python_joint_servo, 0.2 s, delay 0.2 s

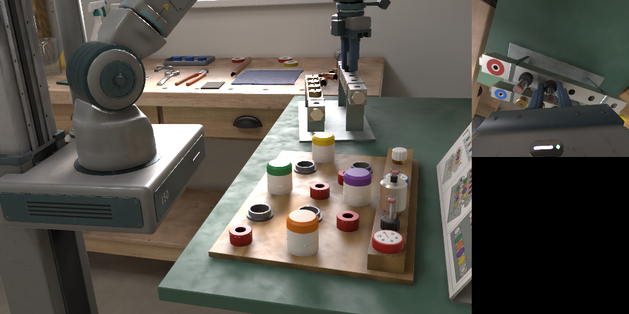R joints -47 45 0 68 0 67 16, 487 465 137, 0 0 -100, 52 -86 0, 25. Torso joints 550. Base. Camera 483 -825 397, -21 91 -36, 98 21 -6
arm.servo_j([-0.826, 0.785, 0.004, 1.190, -0.003, 1.169, 0.288])
arm.gripper.move(0.025)
torso.move(0.550)
base.move(0.000, 0.000, 0.000)

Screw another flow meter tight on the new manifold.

arm.servo_j([-0.932, 0.793, -0.190, 1.190, 0.148, 1.170, 1.112])
arm.gripper.move(0.021)
